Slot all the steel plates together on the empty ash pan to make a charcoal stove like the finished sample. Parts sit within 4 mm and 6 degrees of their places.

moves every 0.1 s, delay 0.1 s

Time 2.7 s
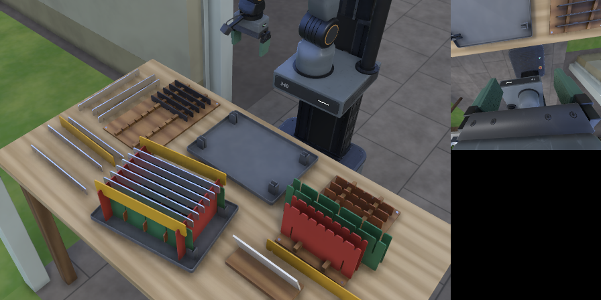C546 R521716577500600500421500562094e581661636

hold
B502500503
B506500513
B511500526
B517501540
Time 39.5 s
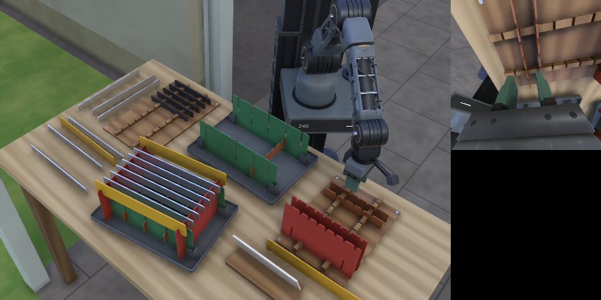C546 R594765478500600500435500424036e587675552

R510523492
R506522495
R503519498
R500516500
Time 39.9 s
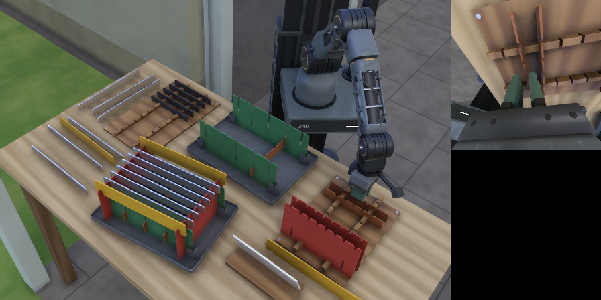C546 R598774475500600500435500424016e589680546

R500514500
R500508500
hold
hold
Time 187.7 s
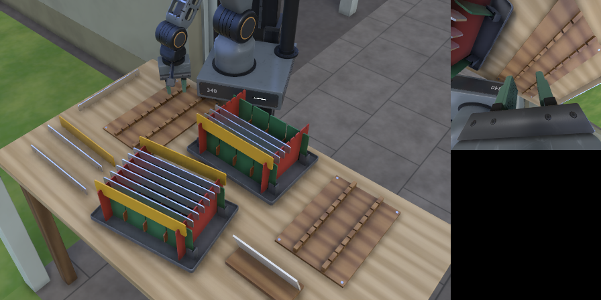C546 R460744561501600500401501486036e504638606

R462501540501516500500
R464501541501516501500
R466500542501515501500
R467500544501515501500
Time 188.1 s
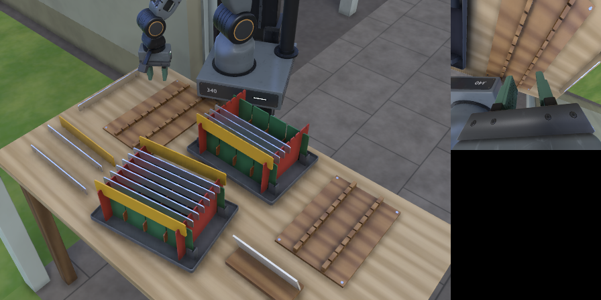C546 R445744578501600499400501509036e500638607

R468500545501516500500
R470501545501516500500
R470502545501515501500
R470504546501515501500
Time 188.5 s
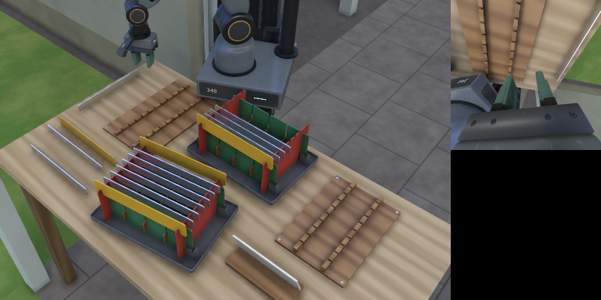C546 R431744597501600499405501532036e494639609

R470509545500516500500
R471515544500515500500
R474524540501513500500
R478533534501511500500
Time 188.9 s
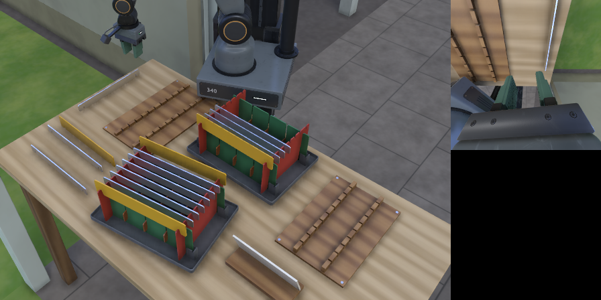C546 R419748616501600499415501552036e482642614

R484538524501508501500
R490537514501505501500
R496529507
R498520502500501500500
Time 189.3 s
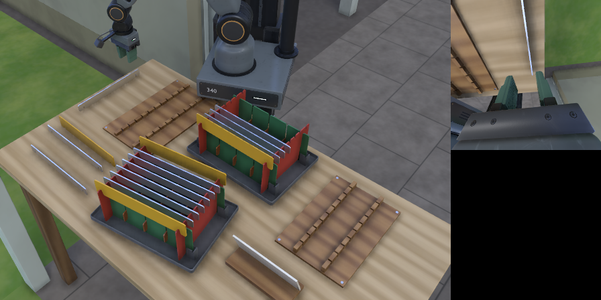C546 R412762627501600500422501563036e468650619

R499510500
hold
hold
hold
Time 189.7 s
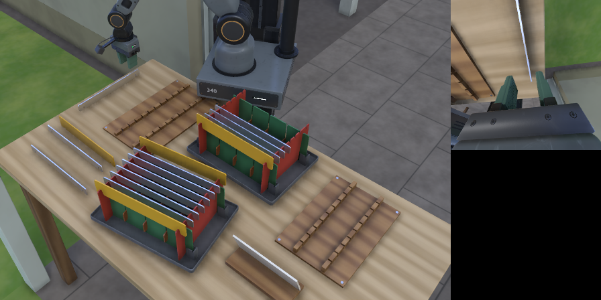C546 R412768627501600500423501564036e464652619

R500500500
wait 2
R493502493500500500482
R486505485
R478509476
R472512470501500501500
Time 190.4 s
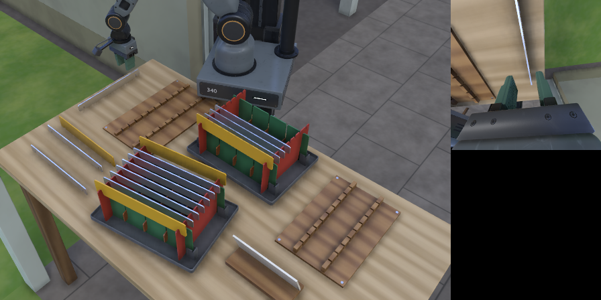C546 R409769624501600500423501563036e462654618

R471516469
R474519472
R483520482
R491520491
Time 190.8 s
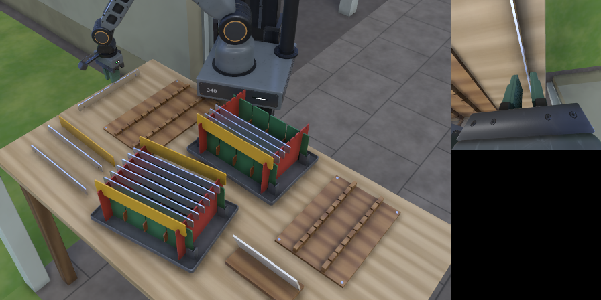C546 R397775612500600501423500563018e453662612

R497518497
R500516500
R501510500
hold
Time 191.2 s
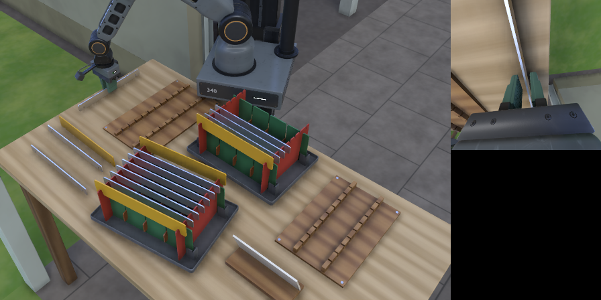C546 R395783609500600501423500563018e448668611

R500500500
R500500501500500500482
hold
hold
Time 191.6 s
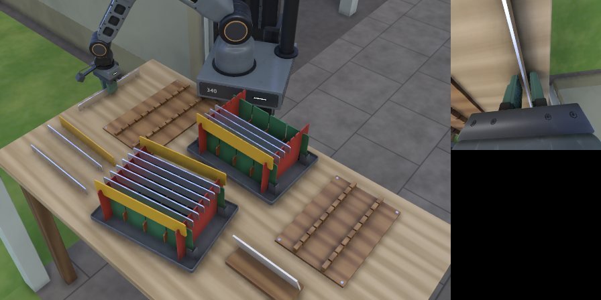C546 R395784610500600501423499564017e447668611

hold
hold
hold
R500499499
R502494498
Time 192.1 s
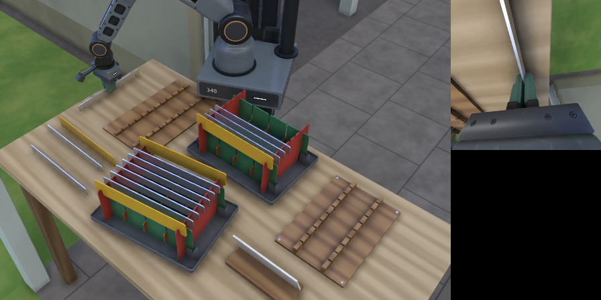C546 R395784610500600500423499563002e447668611

R505488496
R506485495
R506485495
R504490496
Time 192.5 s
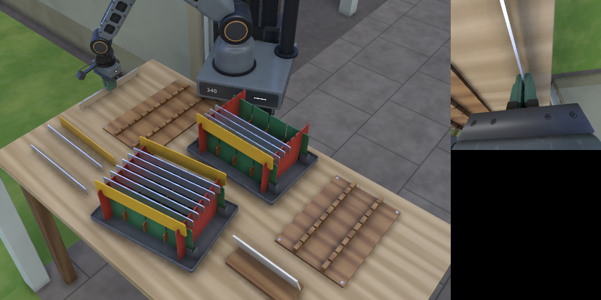C546 R397780608500600501423499564002e450665610

hold
R499499500
hold
R501498500
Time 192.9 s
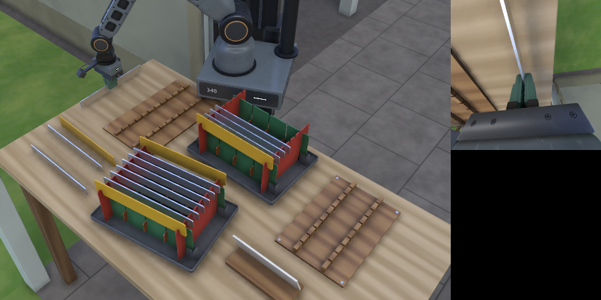C546 R397778607500600501423500563002e452663610

R507492496500498500500
R513484491500495500500
R523475486500492500500
R530467482500490500500
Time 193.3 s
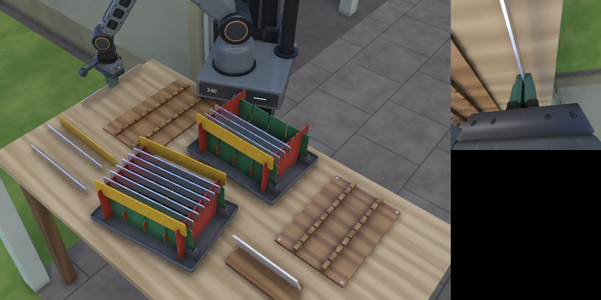C546 R400774606500600500421499561002e455660609

R534462479500488500500
R536461477500488499500
R537462477500487499500
R538464477500487499500
